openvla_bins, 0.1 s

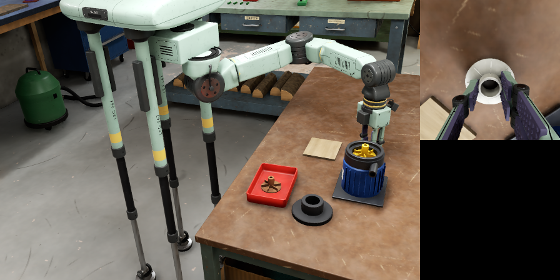R 489 26 1330, 8 86 50, 39 43 -81, 32. Base. Camera 752, -8 -86 -50

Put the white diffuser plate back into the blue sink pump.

128 125 126 128 128 128 0 128 128 128
